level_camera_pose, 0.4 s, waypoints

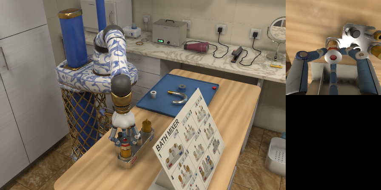R -82 689 793, 0 100 0, 79 0 61, 38, tips 0 -27 145, 23 13 145, -24 14 145. Base. Camera 810, -1 52 86, 100 2 0
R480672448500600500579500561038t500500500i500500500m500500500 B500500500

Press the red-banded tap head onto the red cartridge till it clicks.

R480672448500600501580500560039t500499500i501500500m499500500
